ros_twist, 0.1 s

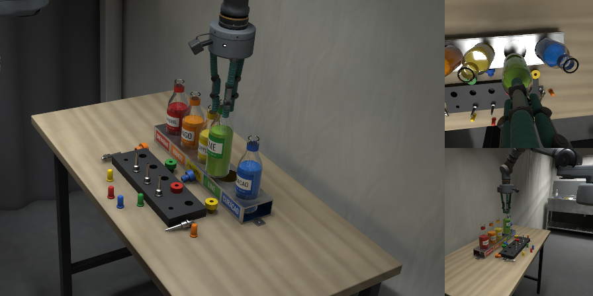R 633 -129 238, -1 0 -100, 63 -78 -1, 25. Camera -137 -1221 883, 51 71 -49, 84 -54 9

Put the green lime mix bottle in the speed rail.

twist: {linear: {x: 0.072, y: -0.012, z: -0.005}, angular: {x: -0.02, y: 0.01, z: -0.15}}
gripper: {position: 0.016}
